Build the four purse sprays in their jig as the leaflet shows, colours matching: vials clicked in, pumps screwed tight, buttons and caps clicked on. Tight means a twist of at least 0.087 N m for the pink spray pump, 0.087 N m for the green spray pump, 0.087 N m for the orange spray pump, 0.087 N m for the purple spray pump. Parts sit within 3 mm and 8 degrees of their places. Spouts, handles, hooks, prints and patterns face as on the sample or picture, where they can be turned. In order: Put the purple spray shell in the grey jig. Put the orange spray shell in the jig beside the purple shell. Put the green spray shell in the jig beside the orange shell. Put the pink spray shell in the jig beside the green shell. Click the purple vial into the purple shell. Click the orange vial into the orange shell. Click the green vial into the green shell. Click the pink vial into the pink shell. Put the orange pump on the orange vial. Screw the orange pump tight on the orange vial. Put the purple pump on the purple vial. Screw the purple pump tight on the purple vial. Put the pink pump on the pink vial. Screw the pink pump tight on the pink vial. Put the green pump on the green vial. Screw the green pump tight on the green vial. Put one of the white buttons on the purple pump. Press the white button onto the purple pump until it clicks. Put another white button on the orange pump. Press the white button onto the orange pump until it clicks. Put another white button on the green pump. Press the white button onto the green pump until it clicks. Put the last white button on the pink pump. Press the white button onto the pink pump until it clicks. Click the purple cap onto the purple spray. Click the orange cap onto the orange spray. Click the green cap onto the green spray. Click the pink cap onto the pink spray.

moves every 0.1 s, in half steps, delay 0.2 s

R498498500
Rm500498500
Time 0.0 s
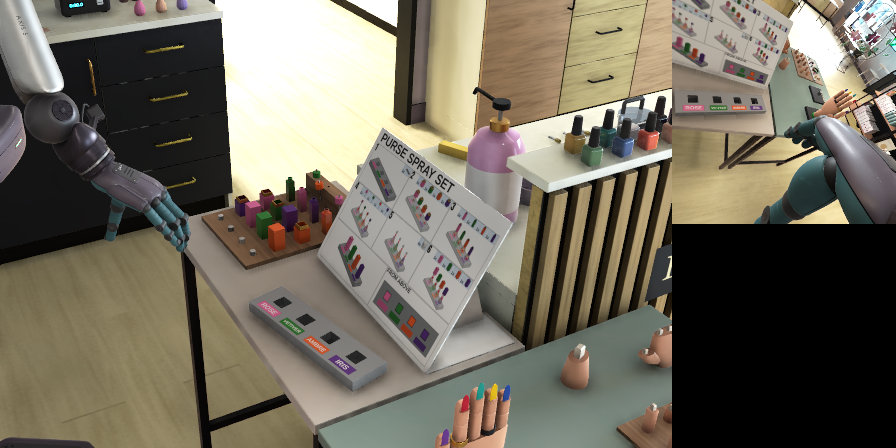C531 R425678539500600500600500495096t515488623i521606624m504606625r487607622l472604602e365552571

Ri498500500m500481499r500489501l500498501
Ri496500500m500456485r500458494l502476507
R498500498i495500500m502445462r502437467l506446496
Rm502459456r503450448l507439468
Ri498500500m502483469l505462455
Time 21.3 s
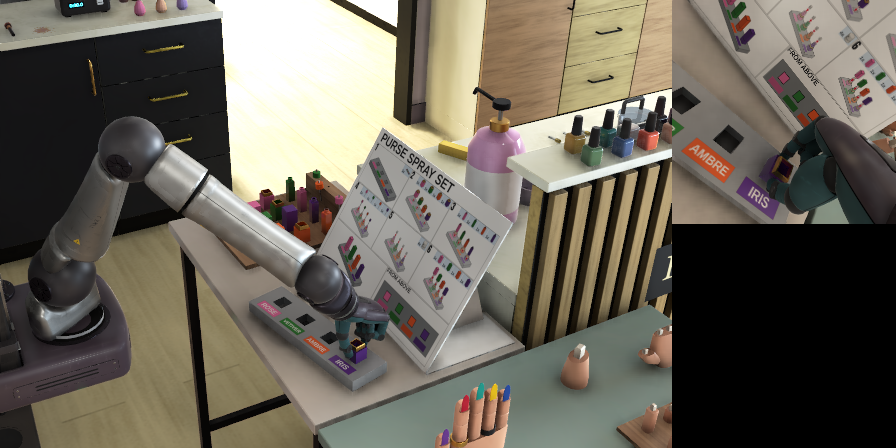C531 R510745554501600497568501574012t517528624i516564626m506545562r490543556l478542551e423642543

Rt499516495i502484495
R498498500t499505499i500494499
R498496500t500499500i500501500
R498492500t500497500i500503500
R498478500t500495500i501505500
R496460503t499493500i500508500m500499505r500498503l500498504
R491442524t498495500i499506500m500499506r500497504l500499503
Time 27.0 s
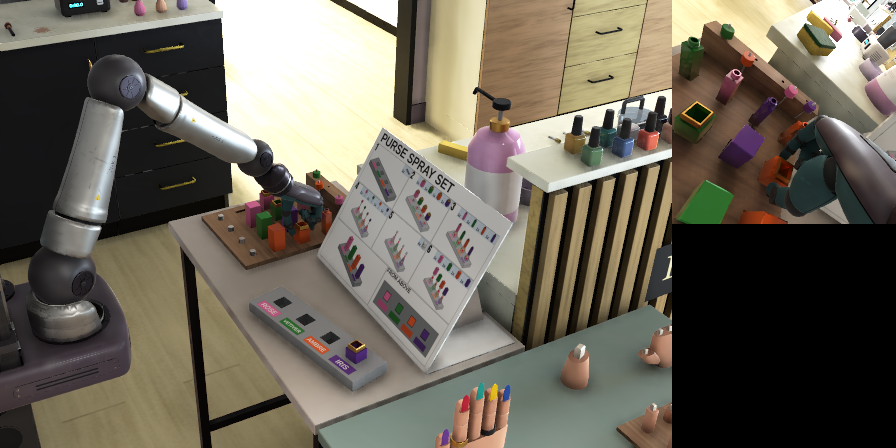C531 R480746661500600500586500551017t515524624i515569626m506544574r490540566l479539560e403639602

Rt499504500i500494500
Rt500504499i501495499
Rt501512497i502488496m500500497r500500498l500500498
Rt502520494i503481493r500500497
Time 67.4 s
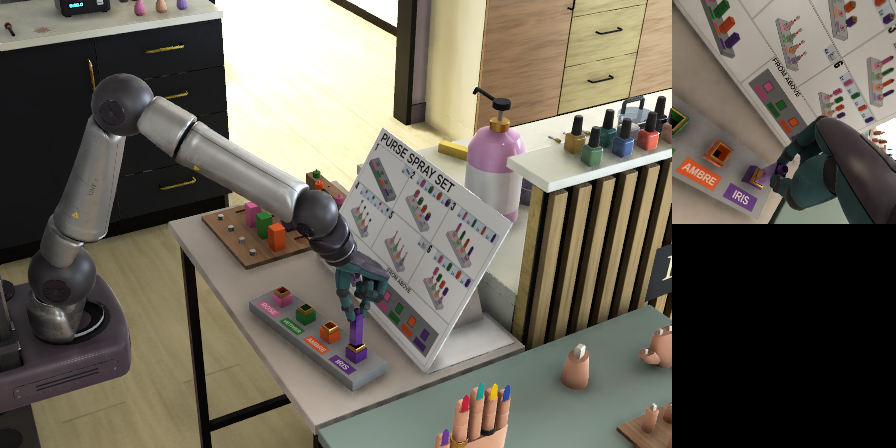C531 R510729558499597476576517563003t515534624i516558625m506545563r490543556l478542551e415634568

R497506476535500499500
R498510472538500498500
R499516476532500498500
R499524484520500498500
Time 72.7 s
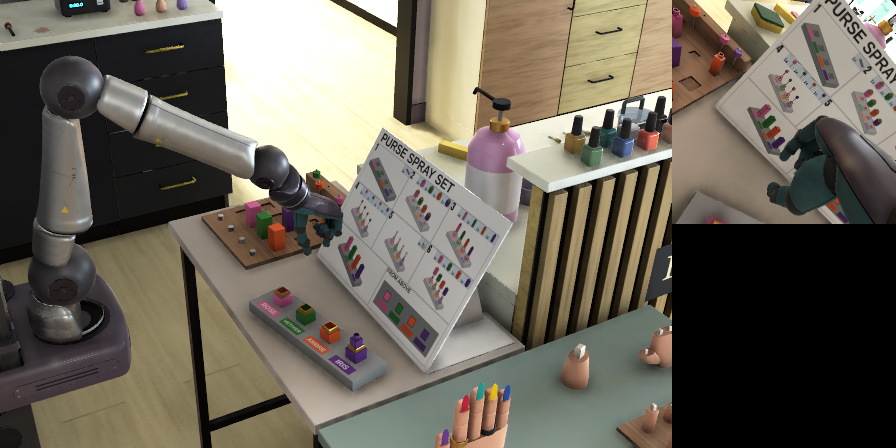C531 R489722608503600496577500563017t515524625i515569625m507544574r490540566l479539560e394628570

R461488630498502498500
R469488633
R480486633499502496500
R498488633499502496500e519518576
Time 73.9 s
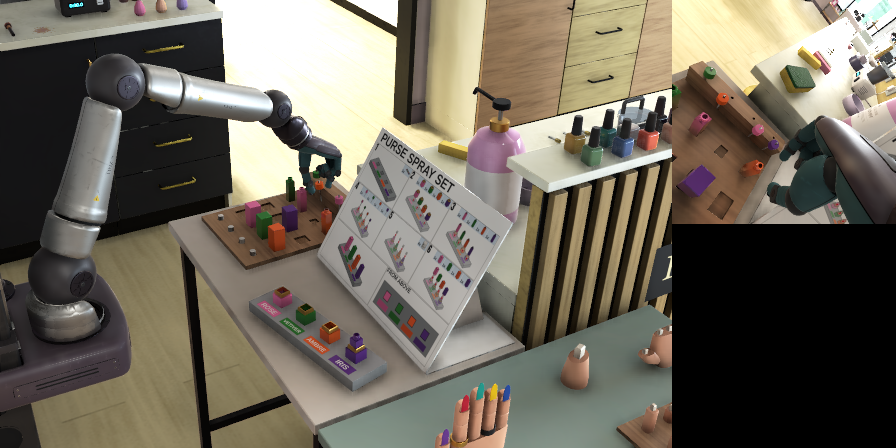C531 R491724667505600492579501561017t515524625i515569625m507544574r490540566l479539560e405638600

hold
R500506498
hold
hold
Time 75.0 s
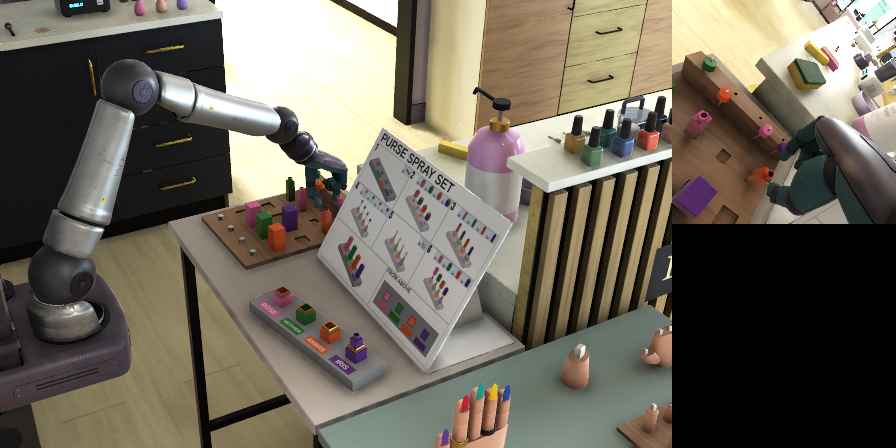C531 R494733669506600493579500561017t515524625i515569625m507544574r490540566l479539560e408642604

hold
R500514498
R500532498
R500546498498502500500
R500546498
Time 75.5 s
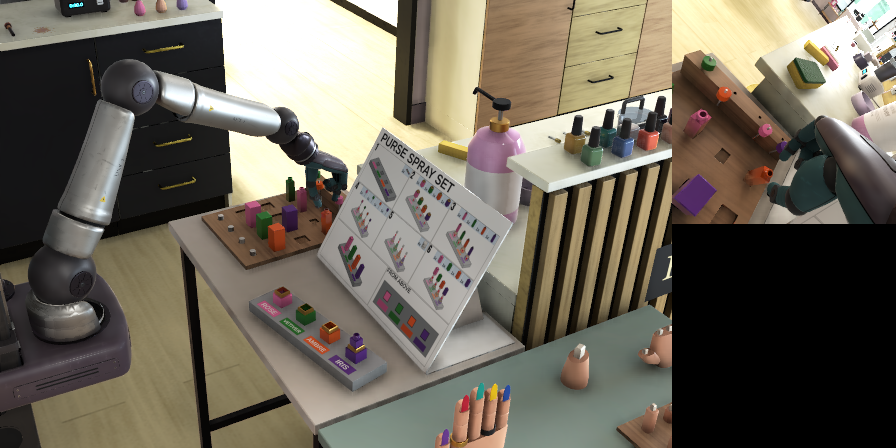C531 R494733669506600493579500561017t515524625i515569625m507544574r490540566l479539560e409642604

R498532498
hold
hold
hold
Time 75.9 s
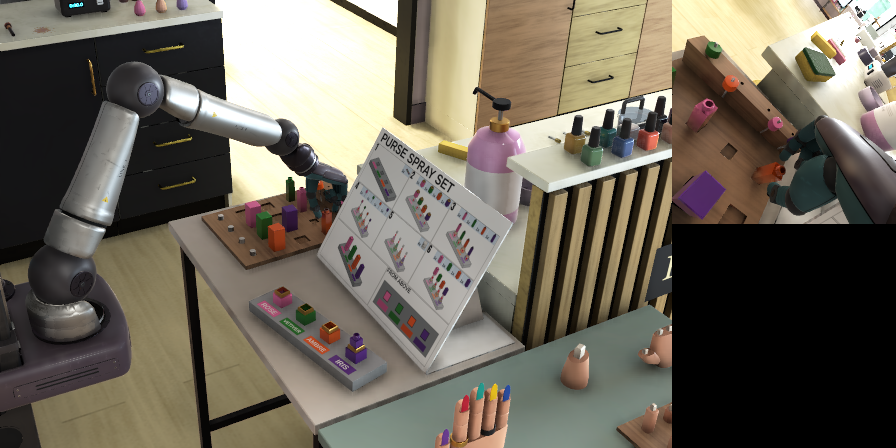C531 R494740669506599492580501561017t515524625i515569625m507544574r490540566l479539560e410644607

hold
Rt500506500i500495500
hold
Rt500506500i500495500
Rt500505500i500494500
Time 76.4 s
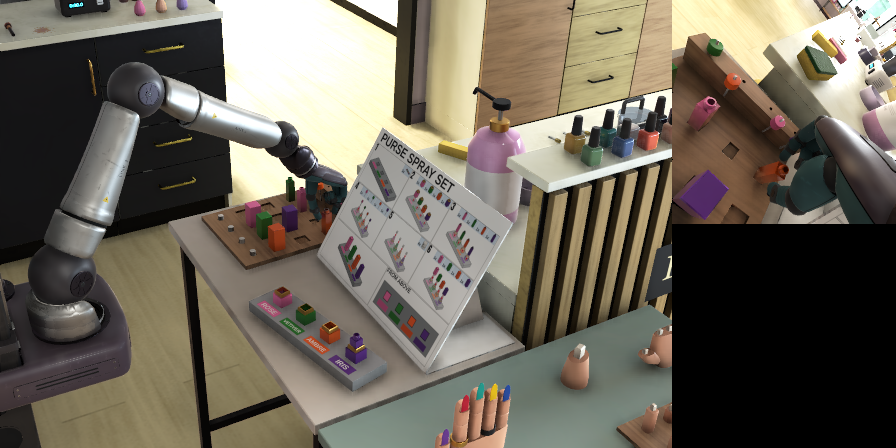C531 R494741669506599492580500561016t515525625i515568625m507544574r490540566l479539560e410644607

Rt500505500
Rt500505500i501494500
Rt501507498i501493498
Rt503521492i504479491m500500497r500500498l500500498
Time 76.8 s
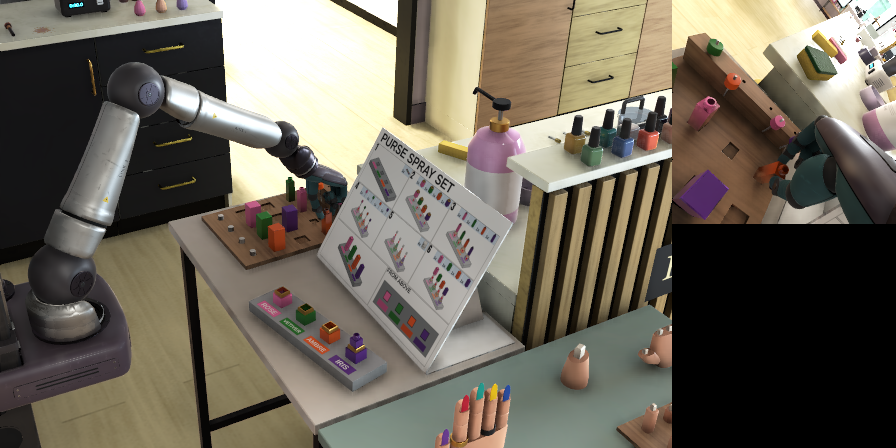C531 R494741669506599492580501561006t515532625i515562626m507544574r490540566l479539560e410644607

Rt505534483i507467482r500500497
Rt505537481i507465480m500500497r500500497l501500497
R500496498t505537481i507464480m500500497r500500497
R500480498m500500497r500500497l501501497
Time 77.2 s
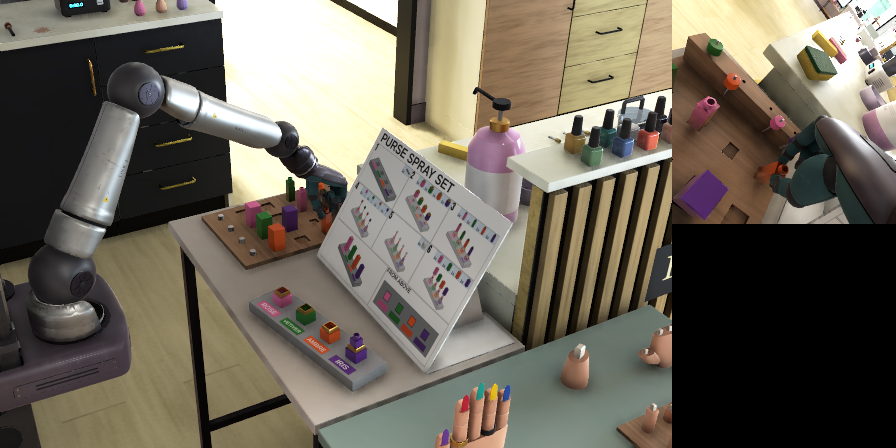C531 R494741669506599492580501561002t515534624i516560625m507544572r490540564l479539558e410644607

R499460496m500500497r500500497
R494428491m500500497r500500497l500500498
R487406484500498500500m500500497r500501497l500500498
R466404462498498500500
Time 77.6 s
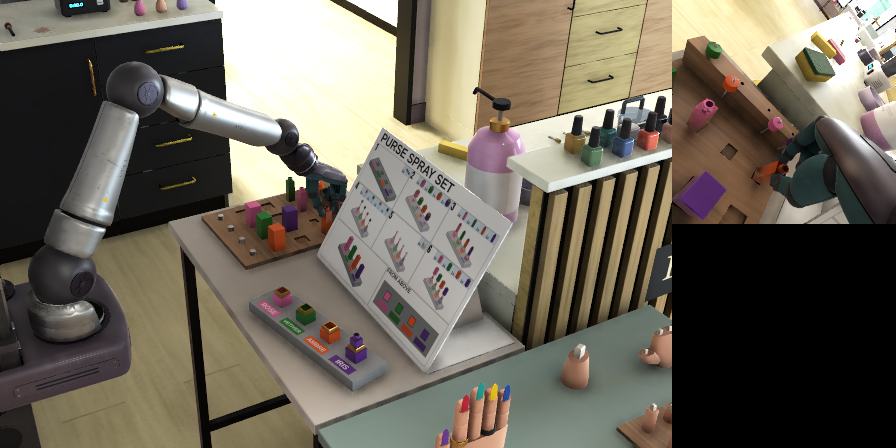C531 R494739669506599492580501561002t515535624i516560625m507544569r490540561l479540555e409644606

R447420439496498501500m500500497r500501498l500501498
R443448409494498501500
R453472387492498500500
R472488373490498500500m500501498r499501499l500501499
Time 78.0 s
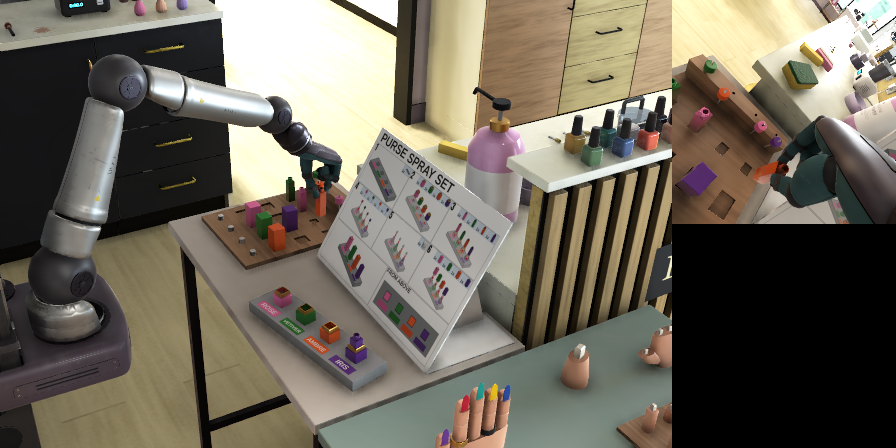C531 R489724664506599491579501561002t515535624i516560625m507544566r490541558l479540553e403637598

R489494365490498502500
R503496365488498502500
R514496365488498502500
R520498365490496502500
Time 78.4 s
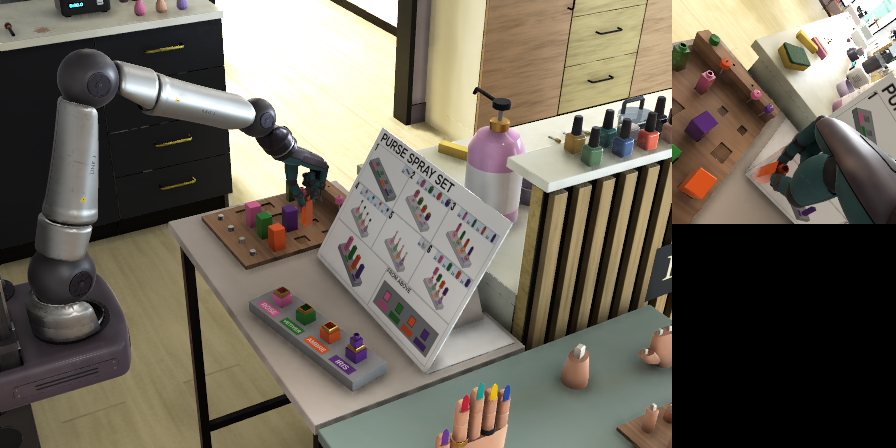C531 R484721645506599486578504562002t515535624i516560625m507545563r490542557l478541552e395631586

R522496365490496502500
R526496364490498500500
R526496364488498500500
R528498366490498500500
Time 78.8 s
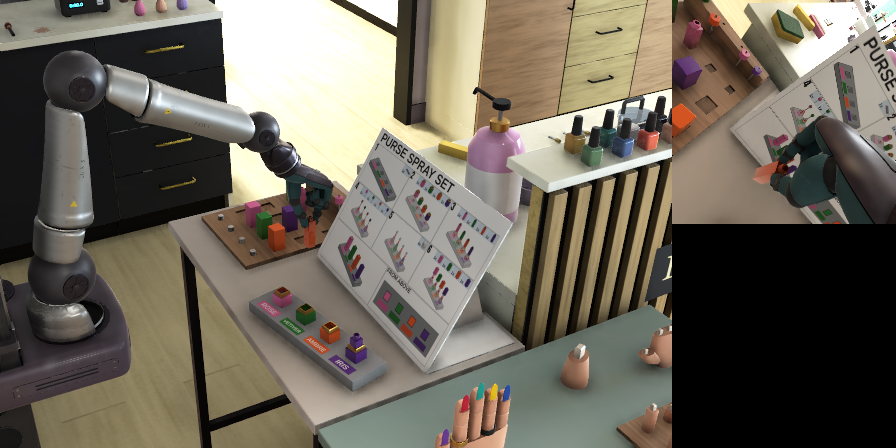C531 R487721623505598481577508563002t515535624i516560625m507545563r490542556l478542552e393629577

R528500366490498502500
R528502366490498502500
R528504366490498500500
R527510372490498500500
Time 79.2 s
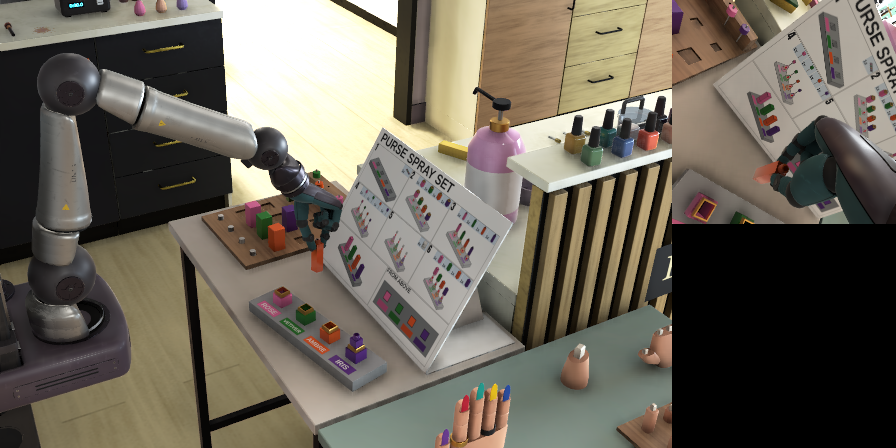C531 R491720600505597475576512563002t515535624i516560625m507545563r490542556l478542552e393628572

R523518383490498500500
R518526409
R510528439494500501500
R505520466
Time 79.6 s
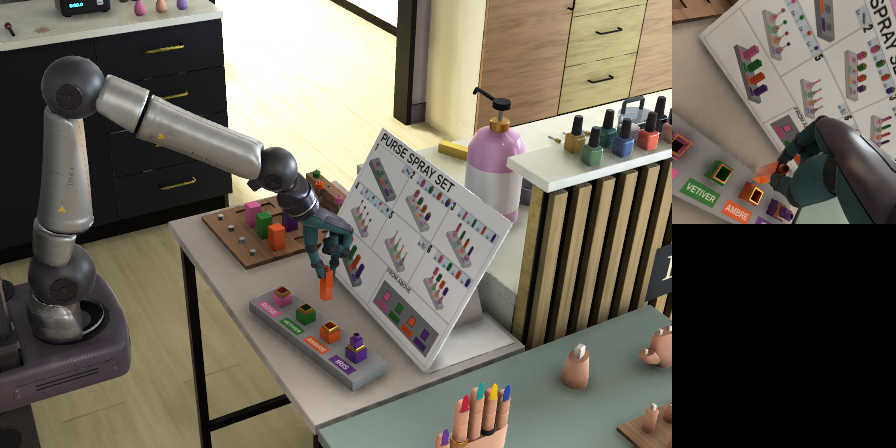C531 R496722579505595470576516563002t515535624i516560625m507545563r490542556l478542552e396628570

R501512485
hold
hold
hold
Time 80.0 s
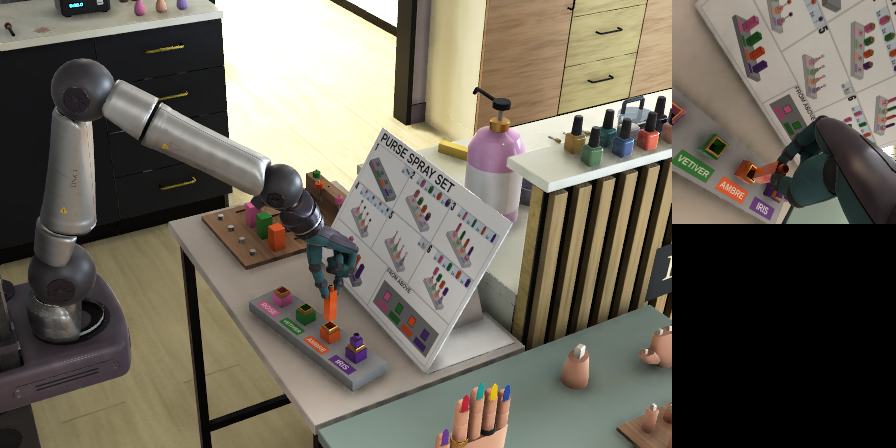C531 R498726571505594467575518563002t515535624i516560625m507545563r490542556l478542552e399629570

hold
hold
R498498500
hold
R498498500
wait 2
R498504498504502497500
R497510496505502497500
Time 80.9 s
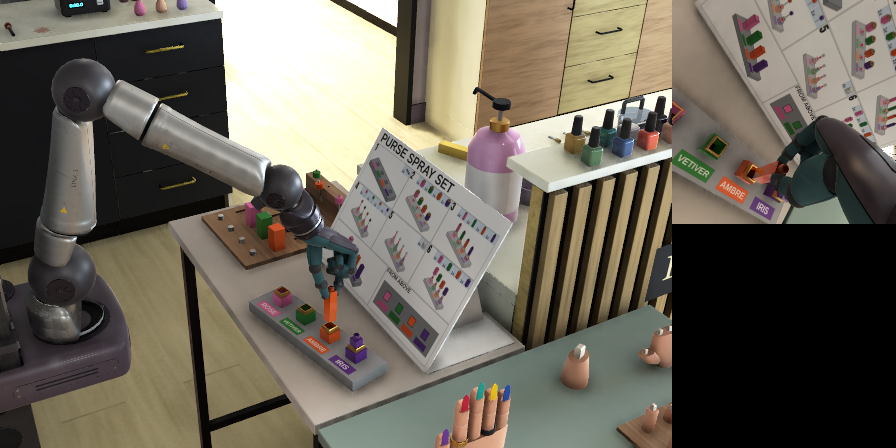C531 R498726571505594467576518563002t515535624i516560625m507545563r490542556l478542552e399629570

R497512496
R497512496
R498508498
R498506498
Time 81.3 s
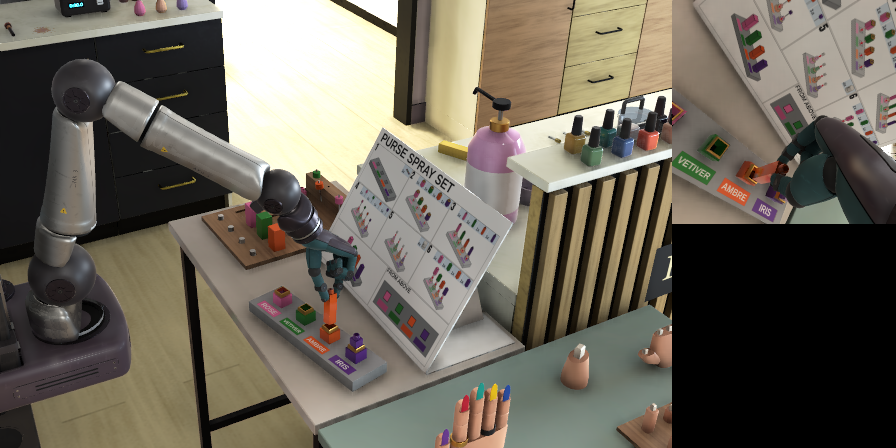C531 R498727571505595469576516563002t515535624i516560625m507545563r490542556l478542552e399629569

R498502502
R499500504
R499500504502500500500
R498500500504502499500
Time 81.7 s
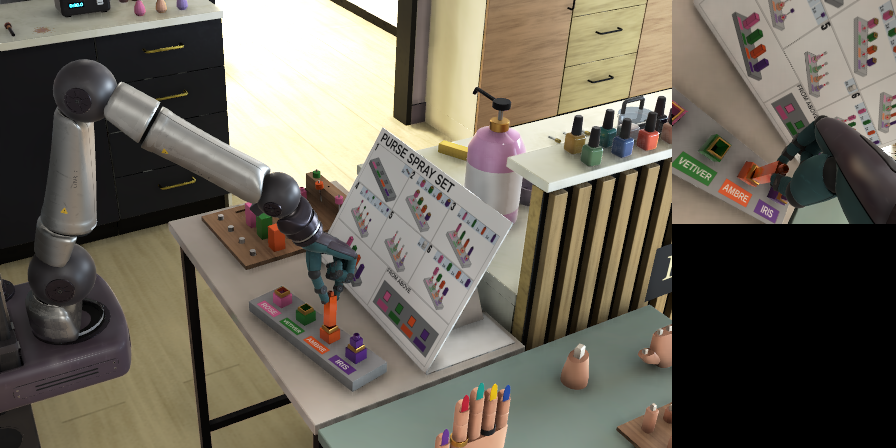C531 R497729572505595469576516563002t515535624i516560625m507545563r490542556l478542552e400629569

R498502492514502499500
R497502484524500499500
R497506474534500497500
R496510470538500496500
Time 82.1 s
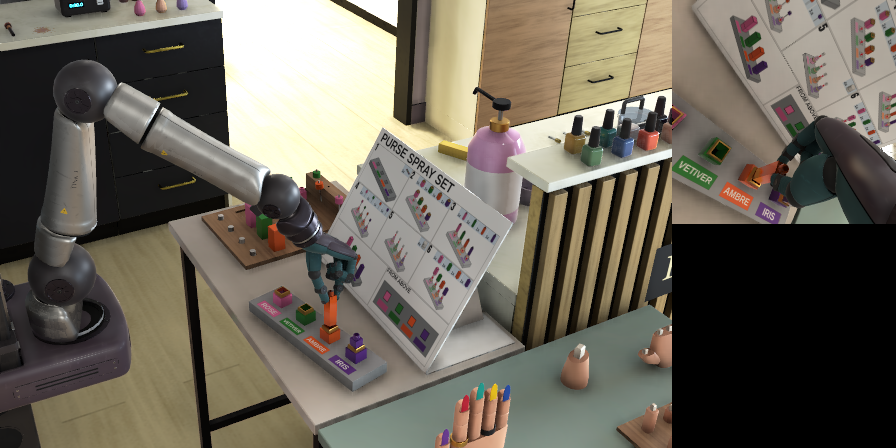C531 R497729572505596473577513563002t515535624i516560625m507545563r490542556l478542552e400629569

R497516476532500496500
R499522486
R499532494510500498500
R499536496
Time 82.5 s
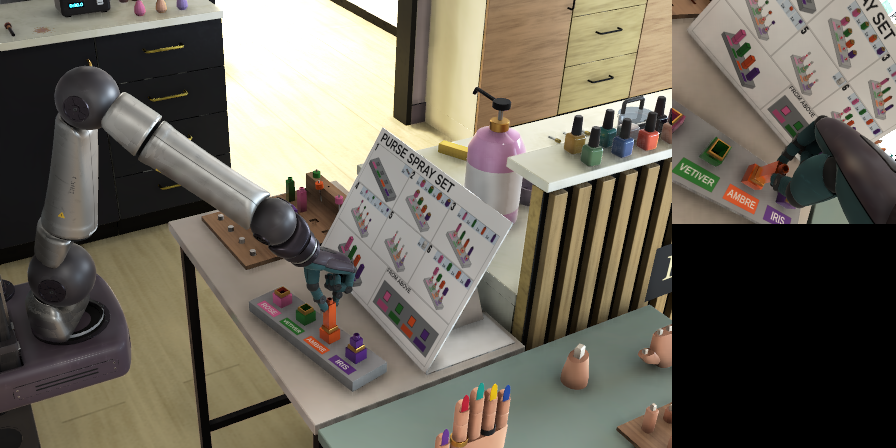C531 R497731568507599492577500564002t515535624i516560625m507545563r490542556l478542552e402630563

R498538498
R498534498e523508502
R498528498e519508502
R497524496
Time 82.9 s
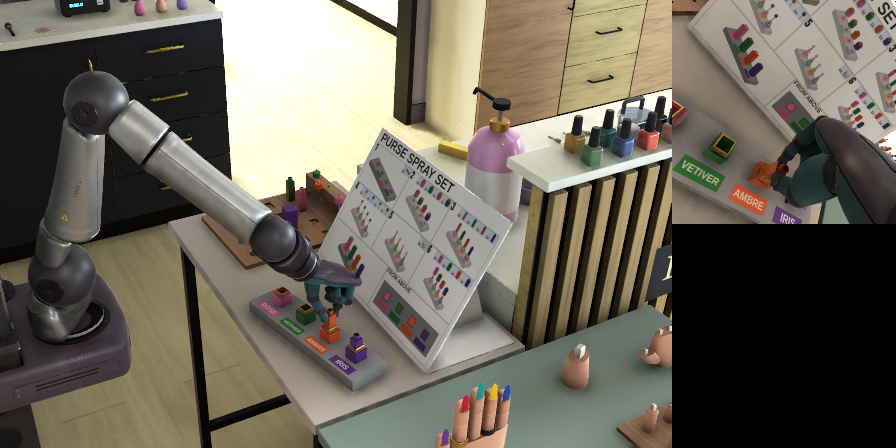C531 R497737568507600494577498564002t515535624i516560625m507545563r490542556l478542552e406631561

R497522495
R495526495
R495528495
R495530495
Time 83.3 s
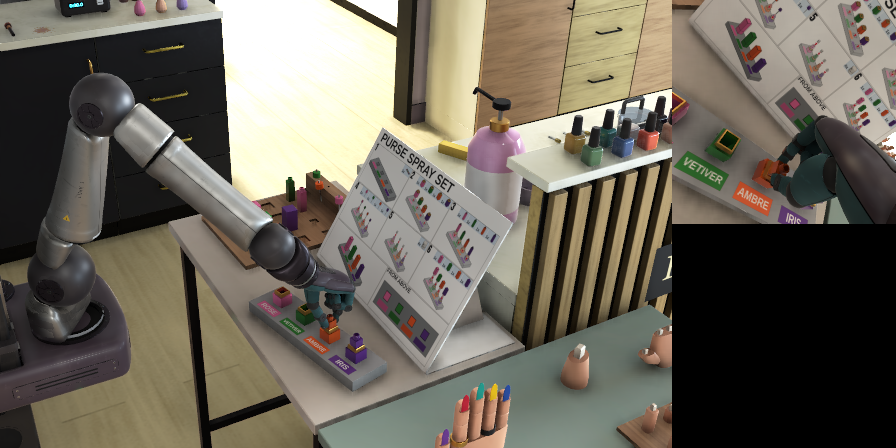C531 R497740568508600495577497564002t515536624i516560625m507545563r490542556l478542552e408632562

hold
hold
R497520496
R500510498
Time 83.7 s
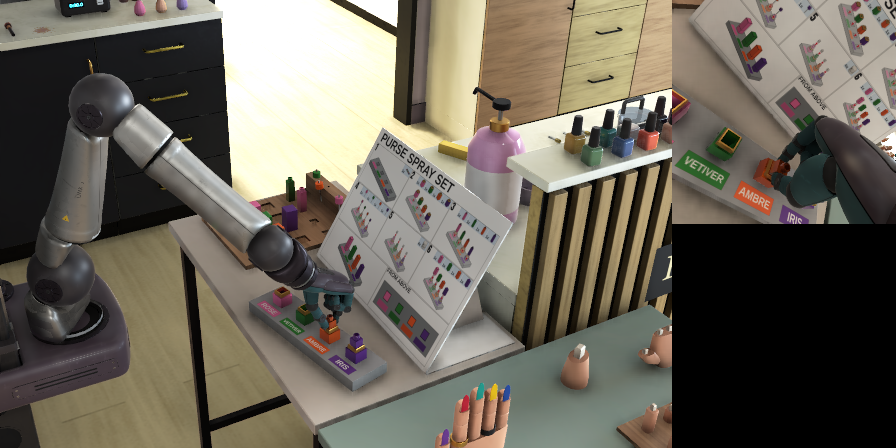C531 R497740568509599495577497564002t515537623i516561625m507545563r490542556l478542552e409632561

R500498500
R500488502
R500486502
hold
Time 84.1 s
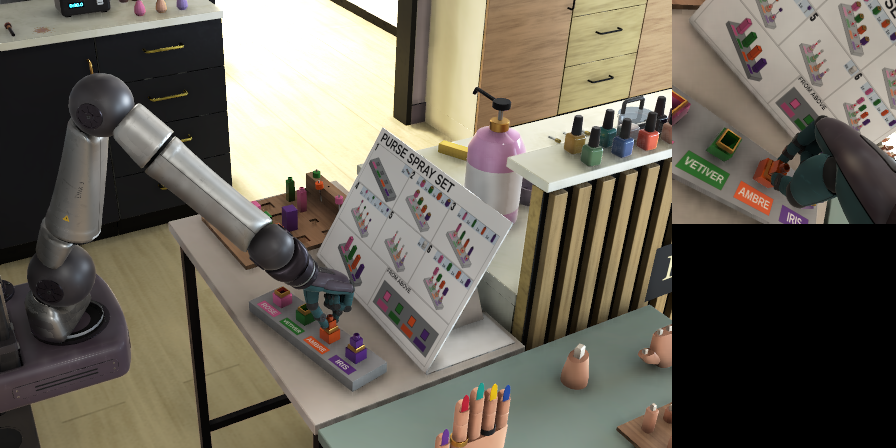C531 R497740568508600495577497564002t515536624i516561625m507545563r490542556l478542552e408632561

hold
hold
hold
hold
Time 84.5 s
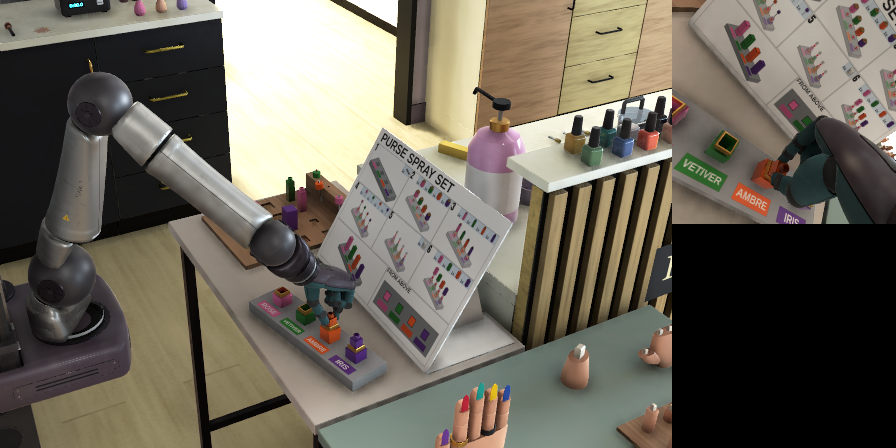C531 R497738568507600494577498564002t515536624i516561625m507545563r490542556l478542552e407632562

R498504498
R498510498
R498510498
hold
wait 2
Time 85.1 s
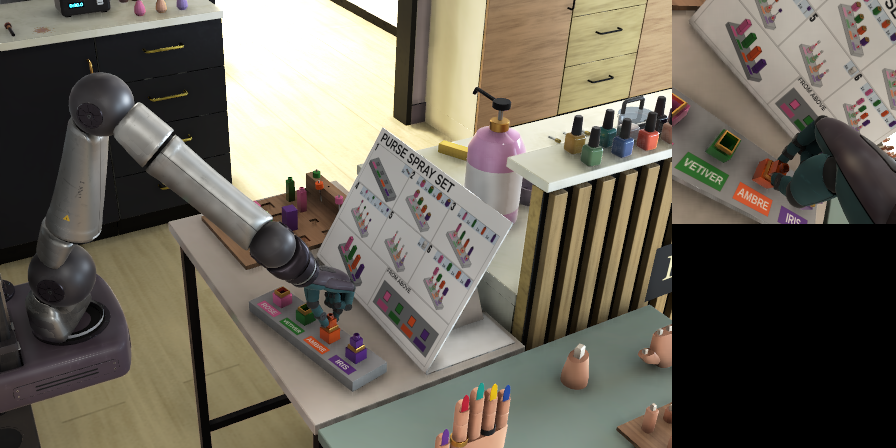C531 R497740568507600494577498564002t515536624i516561626m507545563r490542556l478542552e408632562

Rt502519493i503480492
R500498500t501500500i500499500
R500496500t500498500i500502500
R500492500t500497500i500504500
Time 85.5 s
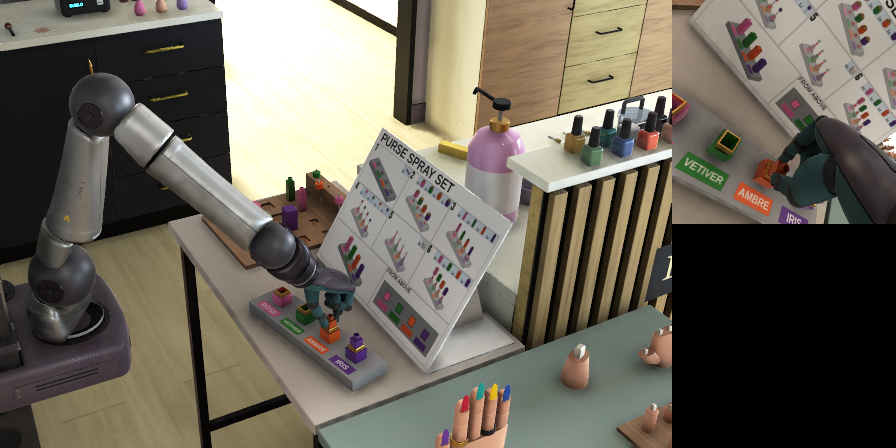C531 R497740568507600494577498564003t515535624i515561625m507545563r490542556l478542552e408632562

R498476498t500491500i500509500m500500502r500500502l500499501
R497458505t500490500i500508500m500497504r500500504l500498504
R492444530t500494500i499503500m500498507r500499503l500499503
R486440564500502502500m499499508r500498506l501498503
